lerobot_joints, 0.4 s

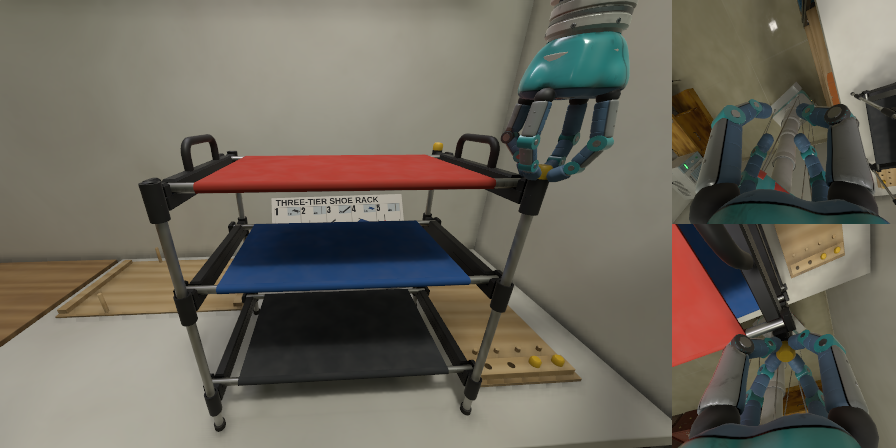R joints 71 100 -65 131 -76 84 46, 320 -380 441, 1 0 -100, -100 -2 0, 14, tips 0 -12 121, 15 0 121, 0 15 121, -12 0 120. L joints 93 73 -68 129 -71 102 76, 330 270 503, 0 19 -98, 100 0 0, 40, tips 0 27 123, 27 0 123, 0 -27 123, -26 0 123. Torso joints 666. Base. Head -26 23. Camera 158 -39 497, 83 -40 -39, -43 -90 0
{"right_j1.pos": 71.4, "right_j2.pos": 100.0, "right_j3.pos": -65.1, "right_j4.pos": 130.7, "right_j5.pos": -76.2, "right_j6.pos": 83.5, "right_j7.pos": 46.2, "right_grip.pos": 11, "right_thumb_x.pos": 0.0, "right_thumb_y.pos": -12.5, "right_thumb_z.pos": 120.8, "right_index_x.pos": 15.4, "right_index_y.pos": 0.0, "right_index_z.pos": 121.3, "right_middle_x.pos": 0.0, "right_middle_y.pos": 15.0, "right_middle_z.pos": 121.0, "right_ring_x.pos": -12.2, "right_ring_y.pos": 0.0, "right_ring_z.pos": 120.5, "left_j1.pos": 92.9, "left_j2.pos": 72.9, "left_j3.pos": -67.7, "left_j4.pos": 128.6, "left_j5.pos": -71.2, "left_j6.pos": 102.0, "left_j7.pos": 76.5, "left_grip.pos": 32, "left_thumb_x.pos": 0.0, "left_thumb_y.pos": 26.8, "left_thumb_z.pos": 123.2, "left_index_x.pos": 26.7, "left_index_y.pos": 0.0, "left_index_z.pos": 123.0, "left_middle_x.pos": 0.0, "left_middle_y.pos": -26.9, "left_middle_z.pos": 123.3, "left_ring_x.pos": -26.1, "left_ring_y.pos": 0.0, "left_ring_z.pos": 123.1, "t1.pos": 666.2, "forward.pos": 0.0, "left.pos": 0.0, "turn_left.pos": 0.0, "pan.pos": -25.7, "tilt.pos": 23.0}

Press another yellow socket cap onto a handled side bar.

{"right_j1.pos": 71.7, "right_j2.pos": 100.2, "right_j3.pos": -64.7, "right_j4.pos": 130.5, "right_j5.pos": -75.3, "right_j6.pos": 84.1, "right_j7.pos": 45.9, "right_grip.pos": 23, "right_thumb_x.pos": 0.0, "right_thumb_y.pos": -23.1, "right_thumb_z.pos": 121.2, "right_index_x.pos": 24.1, "right_index_y.pos": 0.0, "right_index_z.pos": 121.6, "right_middle_x.pos": 0.0, "right_middle_y.pos": 24.2, "right_middle_z.pos": 121.4, "right_ring_x.pos": -23.1, "right_ring_y.pos": 0.0, "right_ring_z.pos": 121.0, "left_j1.pos": 93.0, "left_j2.pos": 72.9, "left_j3.pos": -67.7, "left_j4.pos": 128.6, "left_j5.pos": -71.2, "left_j6.pos": 102.0, "left_j7.pos": 76.4, "left_grip.pos": 32, "left_thumb_x.pos": 0.0, "left_thumb_y.pos": 27.0, "left_thumb_z.pos": 123.2, "left_index_x.pos": 26.4, "left_index_y.pos": 0.0, "left_index_z.pos": 123.4, "left_middle_x.pos": 0.0, "left_middle_y.pos": -26.7, "left_middle_z.pos": 123.3, "left_ring_x.pos": -26.5, "left_ring_y.pos": 0.0, "left_ring_z.pos": 123.2, "t1.pos": 666.2, "forward.pos": 0.0, "left.pos": 0.0, "turn_left.pos": 0.0, "pan.pos": -25.7, "tilt.pos": 23.0}
